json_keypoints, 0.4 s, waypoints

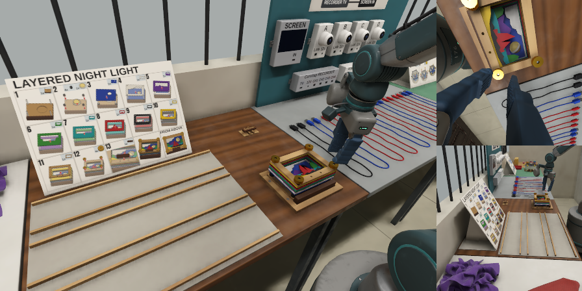R 384 -56 116, 12 -4 -99, 95 -29 13, 33. Base. Camera -65 399 503, 78 -21 -59, -22 -97 5
{"arm": {"points": [368.8, -50.5, 234.5, 358.4, -48.0, 112.1, 408.7, -63.2, 119.0]}, "base": [0.0, 0.0, 0.000]}

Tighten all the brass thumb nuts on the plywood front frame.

{"arm": {"points": [383.2, -59.8, 231.5, 375.1, -65.0, 109.0, 417.5, -34.1, 116.3]}, "base": [-0.2, -0.1, 0.000]}
